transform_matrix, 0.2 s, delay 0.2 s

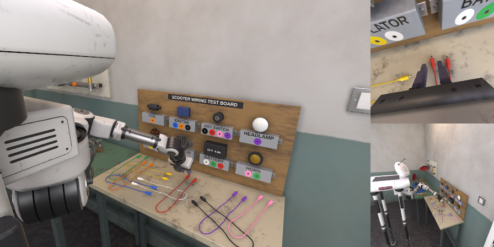R 829 18 52, 57 -1 -82, -2 -100 1, 26. Base. Camera 84 -361 563, 84 44 -30, 47 -88 3
matrix: 0.820 -0.016 0.572 0.829 -0.010 -1.000 -0.015 0.018 0.573 0.007 -0.820 0.052; gripper: 0.026
base: 0.000 0.000 0.000

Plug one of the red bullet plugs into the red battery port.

matrix: 0.818 -0.016 0.575 0.831 -0.012 -1.000 -0.012 0.018 0.575 0.003 -0.818 0.048
